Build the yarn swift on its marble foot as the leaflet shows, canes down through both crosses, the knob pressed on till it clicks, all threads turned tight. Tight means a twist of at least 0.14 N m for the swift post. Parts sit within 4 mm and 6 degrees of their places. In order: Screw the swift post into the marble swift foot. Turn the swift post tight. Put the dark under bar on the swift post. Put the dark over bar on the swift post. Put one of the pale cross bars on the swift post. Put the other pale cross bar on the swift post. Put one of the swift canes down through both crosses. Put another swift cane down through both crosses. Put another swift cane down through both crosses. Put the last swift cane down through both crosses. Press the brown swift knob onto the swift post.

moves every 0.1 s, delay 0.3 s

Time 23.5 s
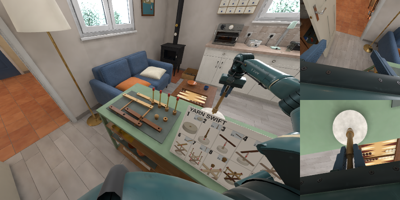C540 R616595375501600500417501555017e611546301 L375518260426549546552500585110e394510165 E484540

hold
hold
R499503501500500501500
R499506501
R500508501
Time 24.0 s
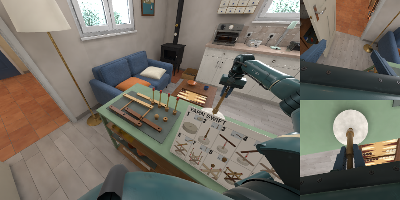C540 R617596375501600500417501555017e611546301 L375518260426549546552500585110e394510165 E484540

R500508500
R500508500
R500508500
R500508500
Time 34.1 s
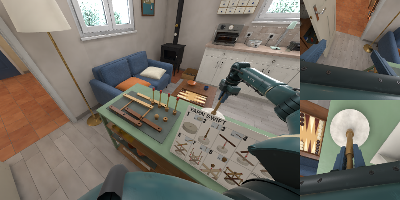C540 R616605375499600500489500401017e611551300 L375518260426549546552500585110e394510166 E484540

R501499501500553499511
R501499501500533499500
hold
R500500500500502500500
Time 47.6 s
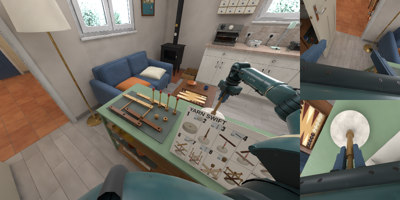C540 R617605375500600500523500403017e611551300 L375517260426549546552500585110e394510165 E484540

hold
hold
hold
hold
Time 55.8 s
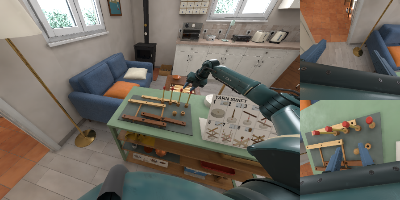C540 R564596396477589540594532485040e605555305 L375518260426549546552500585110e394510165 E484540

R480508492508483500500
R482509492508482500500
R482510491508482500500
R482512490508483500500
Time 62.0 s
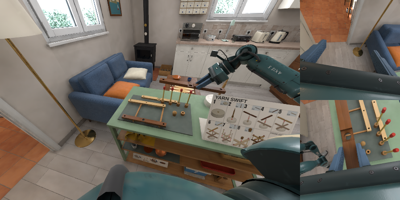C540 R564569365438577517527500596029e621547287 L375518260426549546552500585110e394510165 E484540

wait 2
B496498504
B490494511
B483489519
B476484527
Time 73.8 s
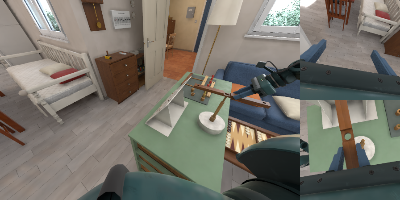C540 R612579353449579533554499584029e629527261 L375517260426549546552500585110e394510165 E484540

hold
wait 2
R499500500
hold
hold
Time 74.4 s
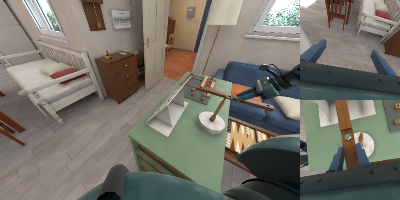C540 R614580352451580534556500583029e630526260 L375518260426549546552500585110e394510165 E484540

R500499500
R500499500501500501500
R501500501
R504501508
R507503516500501500500
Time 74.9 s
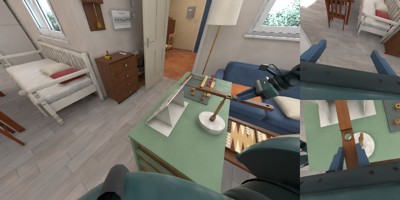C540 R614580352450580534556500583029e630526260 L375518260426549546552500585110e394510165 E484540

R509504520
R509504518
R506506511501500500500
R502509504
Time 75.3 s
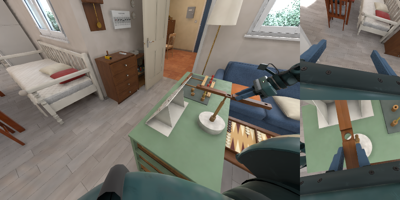C540 R616581356450580534557500582029e629528263 L375518260426549546552500585110e394510165 E484540

R500515500
R500521500
R500523500
R500522500
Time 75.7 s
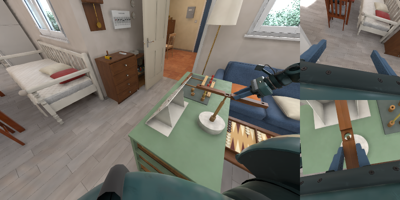C540 R618584360450579535557499582029e629533268 L375517260426549546552500585110e394510165 E484540

R500517499
R500512499
R500506500
R500502500
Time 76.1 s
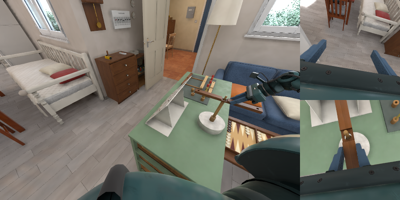C540 R618594360450579535557499582029e629535269 L375517260426549546552500585110e394510165 E484540

hold
hold
R500505500
R500514500
R500526500
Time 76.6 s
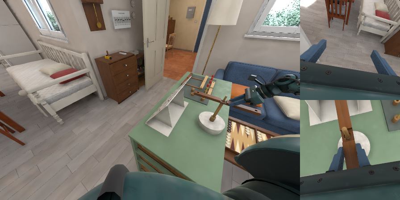C540 R618596360450579535557499582029e629535270 L375518260426549546552500585110e394510165 E484540

R500536500
R500542500
R500543499
R500541499
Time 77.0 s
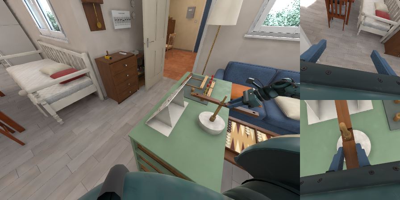C540 R618602360450579535556499583029e628537271 L375518260426549546552500585110e394510165 E484540

R500538499500500501500
R500530499
R500521499500500500500
R500511499
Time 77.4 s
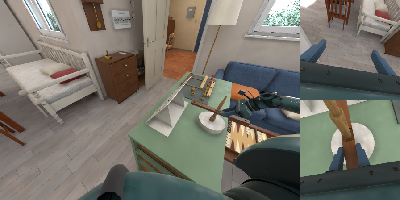C540 R618620360450579535557499582029e627544275 L375518260426549546552500585110e394510165 E484540

R500505499
hold
hold
R500501499499500500518
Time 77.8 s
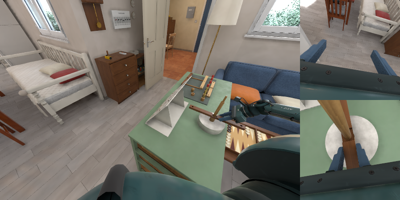C540 R618630360450579536557499582029e625550278 L375517260426549546552500585110e394510165 E484540

hold
hold
hold
hold
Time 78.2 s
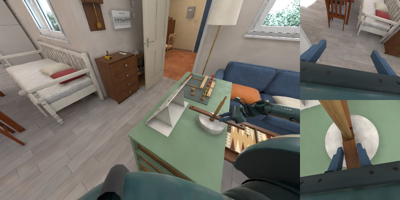C540 R618630360450579535557499582037e625550278 L375518260426549546552500585110e394510165 E484540

hold
hold
R504496498
R509490494
R514480488500499500500
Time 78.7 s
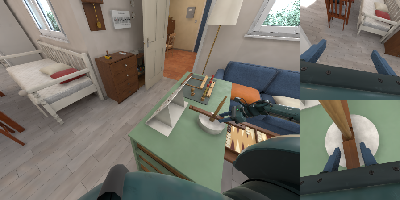C540 R618630360450579535557500582047e625550278 L375518260426549546552500585110e394510165 E484540

R515470484500497500500
R510459483500494502500
R503451484501491503500
R493450487501488503500
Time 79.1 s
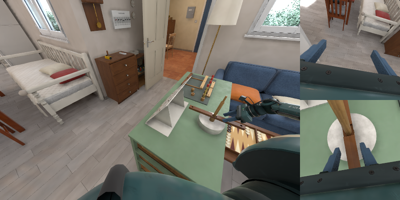C540 R622624357450579535556499583047e626546276 L375517260426549546552500585110e394510165 E484540

R485453489500487503500
R477458493500486504500
R470462496501485504500
R463466499501483505500
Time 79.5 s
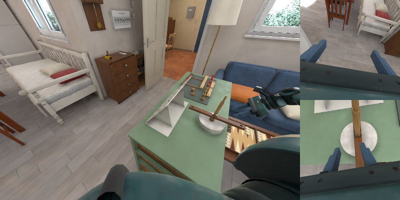C540 R622604350443577528544500590047e628535270 L375518260426549546552500585110e394510165 E484540

R459467501501482505500
R456470503500483505500
R454472506500483504500
R454475509501485504500
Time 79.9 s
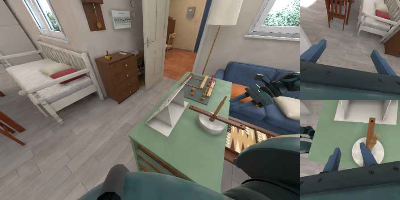C540 R608588349433573514522501598047e629533269 L375518260426549546552500585110e394510165 E484540

R455477513501487504500e490523527
R456480519501490503500
R457483526501493502500
R459489531
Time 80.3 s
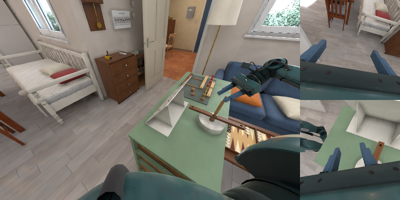C540 R589577351427569499499501600047e627541276 L375518260426549546552500585110e394510165 E484540

R462491533
R471494527
R481497518
R491499509
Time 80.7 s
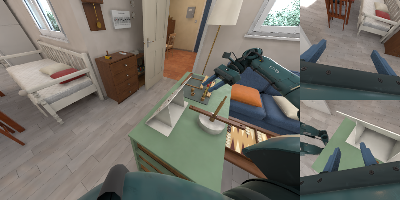C540 R571570363426567492490500599047e618549291 L375517260426549546552500585110e394510165 E484540

hold
hold
hold
hold
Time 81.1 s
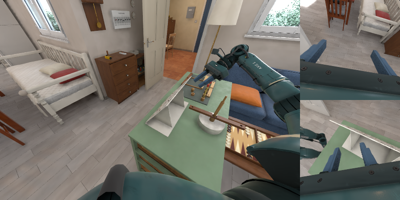C540 R563569369426567492490500599047e610551301 L375517260426549546552500585110e394510165 E484540

hold
R501500500
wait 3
B501501500
B504504500
B507508500
R499501501 B511512500
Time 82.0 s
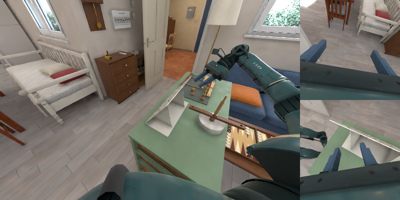C540 R564569369426567493490500599047e610551301 L375517260426549546552500585110e394510165 E484540

B514516500
B518520500
B521524500
B524527500
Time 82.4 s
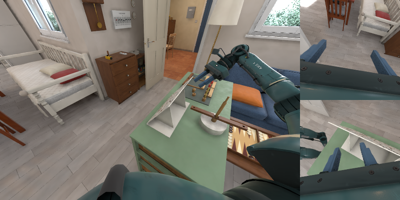C540 R564569369426567493490500599047e610551301 L375517260426549546552500585110e394510165 E484540

B526530500
B529533500
B531535500
B532536500
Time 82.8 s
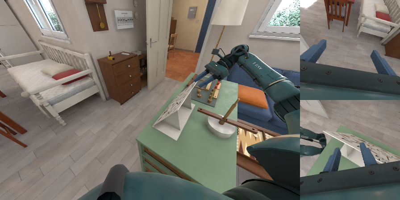C540 R564569369426567493490500599047e610551301 L375517260426549546552500585110e394510165 E484540

B533538500
B534538500
B534539500
B534539500
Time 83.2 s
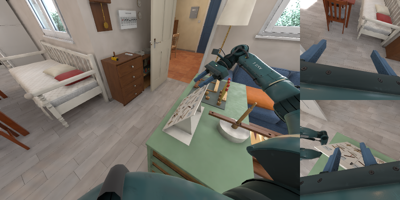C540 R564569369426567493490500599047e610551301 L375517260426549546552500585110e394510165 E484540

B534538500
B533537500
B532536500
B529534500
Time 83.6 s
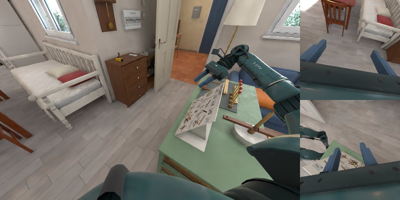C540 R564569369426567493490500599047e608551302 L375517260426549546552500585110e391510166 E484540

B528531500
B525528500
B523526500
B519523500
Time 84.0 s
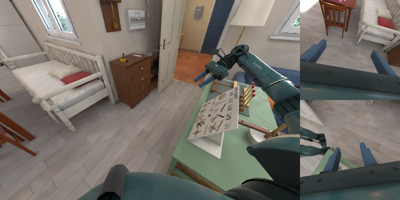C540 R564569369426567493490500599047e610551301 L375518260426549546552500585110e394510165 E484540

B516519500
B513515500
B510510500
B506506500
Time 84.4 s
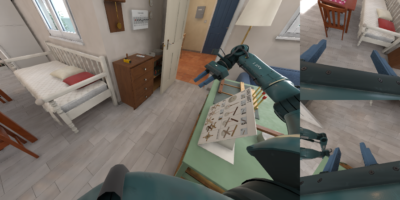C540 R564569369426567493490500599047e610551301 L375518260426549546552500585110e394510165 E484540

hold
B502502498
B506503493
B511506488
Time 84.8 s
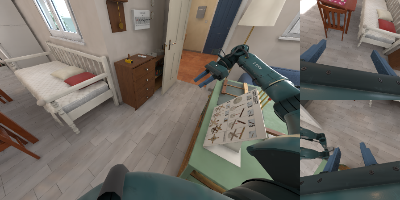C540 R564569369426567492490500599047e610551300 L375518260426549546552500585110e394510165 E484540

B515509483
B519511479
B523513474
B527514469
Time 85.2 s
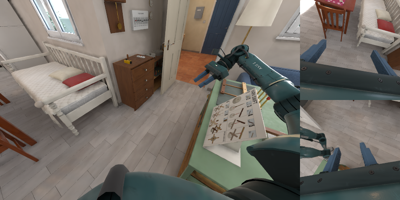C540 R564569369426567493490500599047e610551301 L375517260426549546552500585110e394510166 E484540

B531516464
B535519460
B538521456
B541522453
